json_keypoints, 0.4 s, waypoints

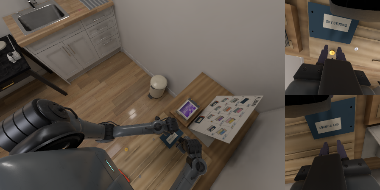R 385 -141 76, 6 3 -100, 100 -1 6, 30. L 384 -11 76, 4 -3 -100, -100 1 -4, 30. Base. Head 47 66. Camera 201 43 885, 28 30 -91, 73 -68 0
{"right": {"points": [377.8, -143.8, 196.2, 360.0, -140.3, 75.0, 409.5, -140.9, 77.9]}, "left": {"points": [378.9, -7.6, 195.7, 358.6, -11.0, 74.9, 408.5, -11.6, 76.8]}, "base": [0.0, 0.0, 0.000], "head": [0.819, 1.152]}

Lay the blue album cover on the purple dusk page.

{"right": {"points": [372.8, -146.2, 184.3, 347.7, -146.0, 64.4, 397.2, -146.5, 64.2]}, "left": {"points": [374.9, -5.1, 184.6, 349.2, -5.0, 64.7, 399.2, -5.7, 64.4]}, "base": [-0.1, 0.0, 0.000], "head": [0.818, 1.152]}
